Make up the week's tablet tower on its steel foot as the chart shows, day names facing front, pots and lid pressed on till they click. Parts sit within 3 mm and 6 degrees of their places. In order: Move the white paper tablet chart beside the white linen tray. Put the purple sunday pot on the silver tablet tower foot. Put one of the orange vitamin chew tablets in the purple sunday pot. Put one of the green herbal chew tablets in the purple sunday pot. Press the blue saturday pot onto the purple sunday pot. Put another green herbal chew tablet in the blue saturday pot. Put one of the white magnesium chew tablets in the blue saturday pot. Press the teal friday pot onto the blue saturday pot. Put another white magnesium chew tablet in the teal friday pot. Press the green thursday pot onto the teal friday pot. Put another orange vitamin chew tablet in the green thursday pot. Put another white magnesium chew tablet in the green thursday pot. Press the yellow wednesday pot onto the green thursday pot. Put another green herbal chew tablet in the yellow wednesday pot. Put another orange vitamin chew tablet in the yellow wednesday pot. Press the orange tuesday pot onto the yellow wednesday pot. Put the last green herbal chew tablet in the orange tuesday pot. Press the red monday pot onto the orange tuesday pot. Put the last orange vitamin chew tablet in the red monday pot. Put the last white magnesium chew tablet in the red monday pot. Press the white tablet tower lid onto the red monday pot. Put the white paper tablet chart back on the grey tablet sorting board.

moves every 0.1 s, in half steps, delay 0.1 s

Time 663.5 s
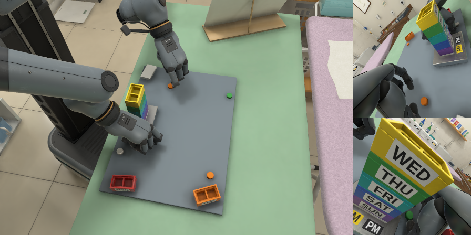C556 R467663343499600496596500471015t517524608i526568609m506544575r487540567e396548320 L489656394508600505453500588015t517476607i526432609m506456575r487459567e468616504

R500444500
R500464500503500501500
R501482502e501480506
R502494499
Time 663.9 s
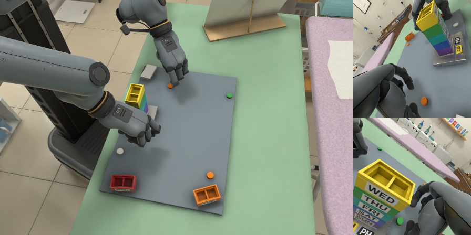C556 R467653343500600500596500471015t517524608i526568609m506544575r487540567e391539320 L488656394508600505453500588015t517476607i526432609m506456575r487459567e468616504

hold
hold
R498516501496500500500
R498536501492500502500
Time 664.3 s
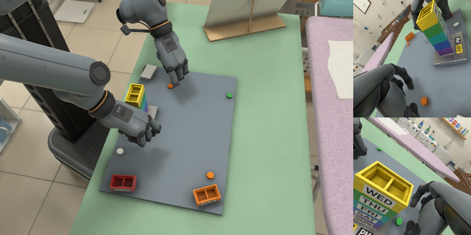C556 R467653343499600500596501471015t517524608i526568609m506544575r487540567e392538321 L488656394508600505453500588015t517476607i526432609m506456575r487459567e468616504

R501550502490500503500
R502554499489500502500
R500544500491500501500
R498528501494500501500
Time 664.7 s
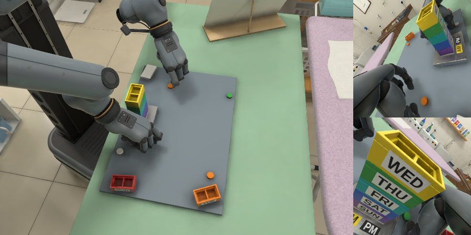C556 R467664343497600493596500471015t517524608i526568609m506544575r487540567e397545321 L489656394508600505453500588015t517476607i526432609m506456575r487459567e468616504

R500518500
R500514500
R498510501
hold
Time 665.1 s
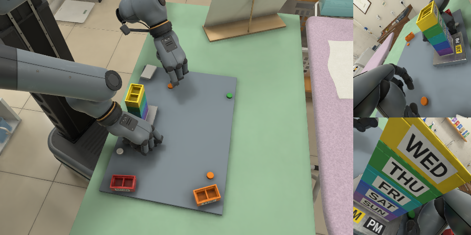C556 R467666343497600491596500471014t517525607i526568608m506544575r487540567e399549322 L488656395508600505453500588015t517476607i526432609m506456575r487459567e468616504

hold
R497494499506500499500
R497476499512500497500
R501452497511500496500
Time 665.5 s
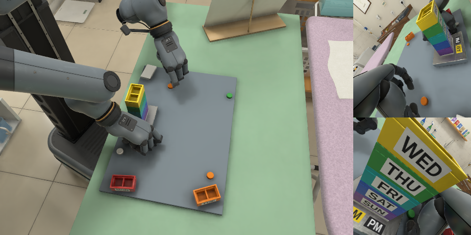C556 R467666343498600494596500471015t517525608i526568609m506544575r487540567e398549321 L488656394508600505453500588015t517476607i526432609m506456575r487459567e468616504

R499436498510500497500
R498444501506500499500
R500464500
R502484499
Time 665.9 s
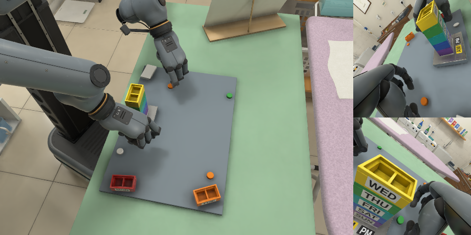C556 R467654343500600500596500471015t517524608i526568609m506544575r487540567e392540320 L488656394508600505453500588015t517476607i526432609m506456575r487459567e468616504

hold
R500500500
hold
R498502501
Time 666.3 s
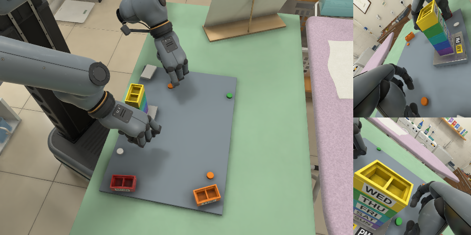C556 R467653342500600500596500471015t517524608i526568609m506544575r487540567e391539321 L488656394508600505453500588015t517476607i526432609m506456575r487459567e468616504

R499516503497500502500e516508504
R499534503492500502500e523518503
R501548502489500502500
R501552502489500502500
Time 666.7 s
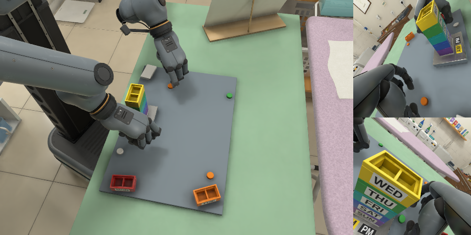C556 R467658343499600496596500471015t517524608i526568609m506544575r487540567e394541321 L488656394508600505453500588015t517476607i526432609m506456575r487459567e468616504

R501542502494500501500
R499528503496500500500
R500518500
R498514501
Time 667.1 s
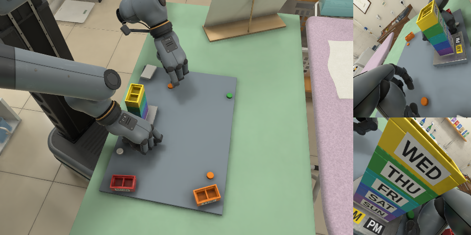C556 R467666343498600491596500471015t517524608i526568609m506544575r487540567e398548321 L488656394508600505453500588015t517476607i526432609m506456575r487459567e468616504

hold
R499508498
hold
hold
R497492499505500501500
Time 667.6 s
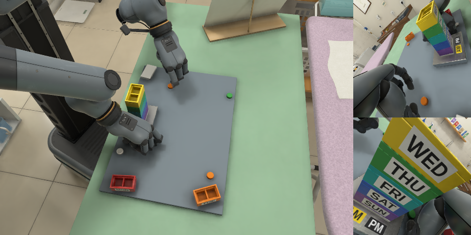C556 R467666343498600491596499471014t517525607i526568608m506544575r487540567e399549321 L488656394508600505453500588015t517476607i526432609m506456575r487459567e468616504

R499476498512500500500
R501452497512500497500
R499438498510500497500
R500444500
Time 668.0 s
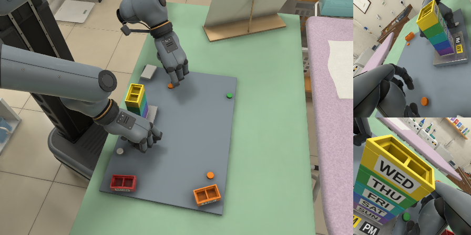C556 R467660343499600498596501471015t517524608i526568609m506544575r487540567e395545321 L489656394508600505453500588015t517476607i526432609m506456575r487459567e468616504

R499462503503500501500
R500482500
hold
hold
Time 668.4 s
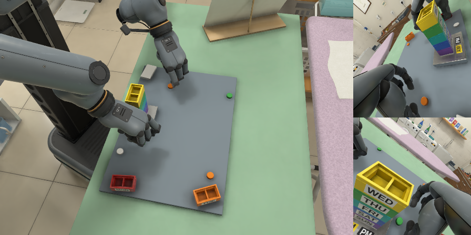C556 R467653343499600500596501471015t517524608i526568609m506544575r487540567e392538321 L488656394508600505453500588015t517476607i526432609m506456575r487459567e468616504

hold
R501516502496500500500
R501534502491500501500
R501550502489500502500e533534504
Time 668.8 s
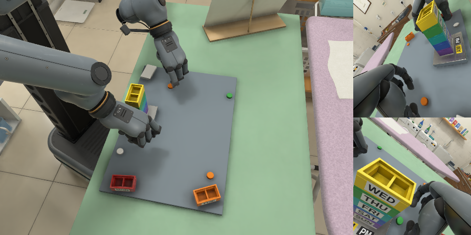C556 R467655343499600498596501471015t517524608i526568609m506544575r487540567e393539321 L488656394508600505453500588015t517476607i526432609m506456575r487459567e468616504

R500554500489500502500e534538506
R500544500491500501500e523536503
R500530500
R500520500498500501500
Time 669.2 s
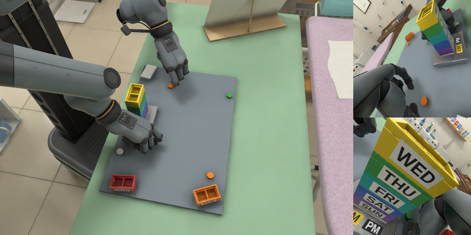C556 R467665343498600491596500471015t517524608i526568609m506544575r487540567e398547322 L489656394508600505453500588015t517476607i526432609m506456575r487459567e468616504

R498514501498500501500
R498510501
hold
hold
R497494499506500499500
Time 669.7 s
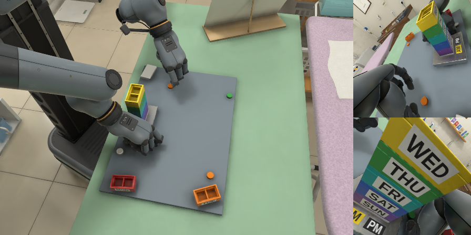C556 R467666343498600491596499471014t517525607i526568608m506544575r487540567e400549322 L488656395508600505453500588015t517476607i526432609m506456575r487459567e468616504

R497476499512500497500
R499452498512500497500
R499438498511500498500
R500444500508500498500
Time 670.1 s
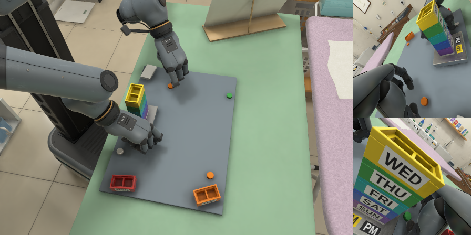C556 R467662342499600497596500471015t517524608i526568609m506544575r487540567e396545321 L489656394508600505453500588015t517476607i526432609m506456575r487459567e468616504

R501462502
R500482500
hold
hold
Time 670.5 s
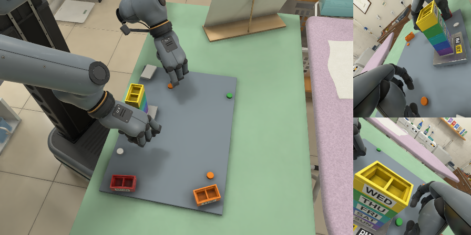C556 R467653343500600500596500471015t517524608i526568609m506544575r487540567e392538321 L488656394508600505453500588015t517476607i526432609m506456575r487459567e468616504

hold
R500516500495500503500
R499534503490500503500
R499550503490500503500
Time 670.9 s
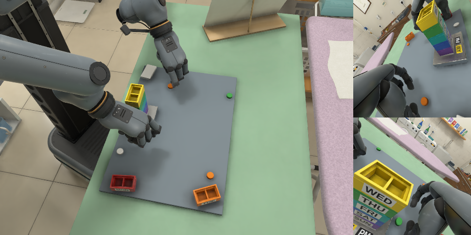C556 R467654342499600499596501471015t517524608i526568609m506544575r487540567e393539321 L488656394508600505453500588015t517476607i526432609m506456575r487459567e468616504

R500554500489500502500
R500544500491500501500
R499528503494500501500
R498518501
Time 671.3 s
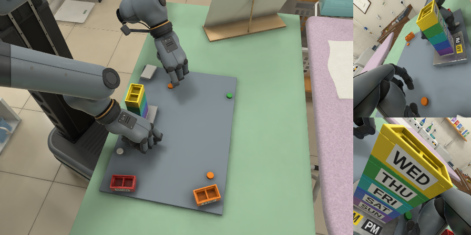C556 R467664343497600492596500471015t517524608i526568609m506544575r487540567e398547321 L489656394508600505453500588015t517476607i526432609m506456575r487459567e468616504

R498514501
hold
hold
hold
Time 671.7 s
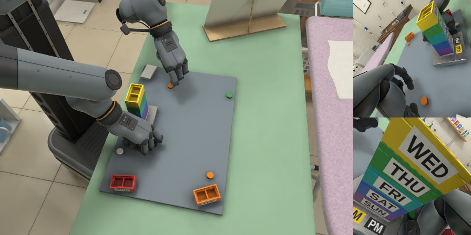C556 R467666343497600491596500471014t517525607i526568608m506544575r487540567e399549322 L488656395508600505453500588015t517476607i526432609m506456575r487459567e468616504

R499494498504500500500
R499476498511500498500e481476495
R501452497512498497500e475458496
R497438499511498496500e472448500
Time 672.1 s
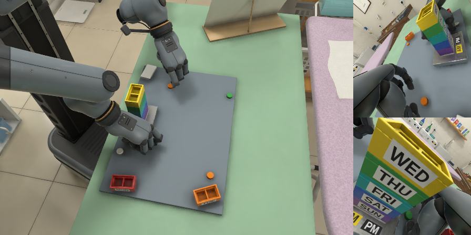C556 R467663343498600496596501471015t517524608i526568609m506544575r487540567e397547321 L489656394508600505453500588015t517476607i526432609m506456575r487459567e468616504

R498444501e479454503
R498464501e485472502
R502482499
R502496499501500502500
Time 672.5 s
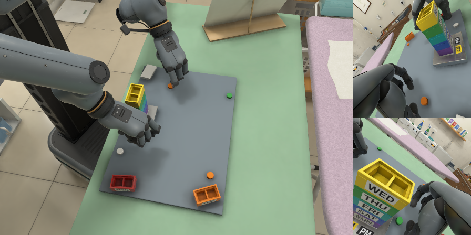C556 R467653343500600499596500471015t517524608i526568609m506544575r487540567e392538321 L488656394508600505453500588015t517476607i526432609m506456575r487459567e468616504

hold
hold
R499516503496500500500
R499534503492500502500
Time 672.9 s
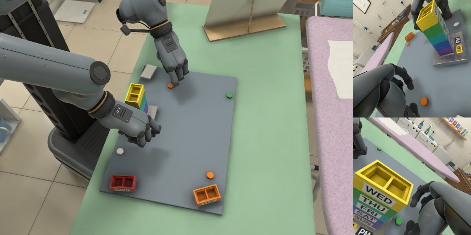C556 R467653342499600499596500471015t517524608i526568609m506544575r487540567e392537321 L488656394508600505453500588015t517476607i526432609m506456575r487459567e468616504

R499550503490502503500
R501554502489500502500
R501544502
R501528502496500500500
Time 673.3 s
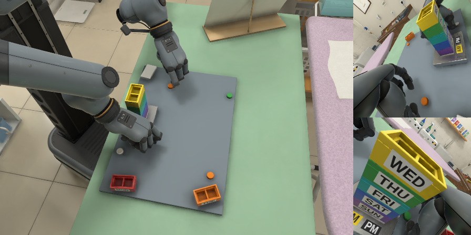C556 R467664343497600493596500471015t517524608i526568609m506544575r487540567e398545321 L489656394508600505453500588015t517476607i526432609m506456575r487459567e468616504

R498518501
R498514501
hold
hold
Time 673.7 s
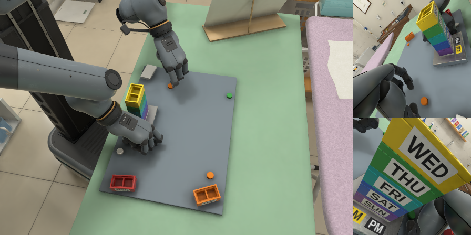C556 R467666343498600491596499471014t517525607i526568608m506544575r487540567e399549322 L488656395508600505453500588015t517476607i526432609m506456575r487459567e468616504

hold
R497494499504500500500
R497476499511500498500
R501452497512500497500
R499438498511500498500
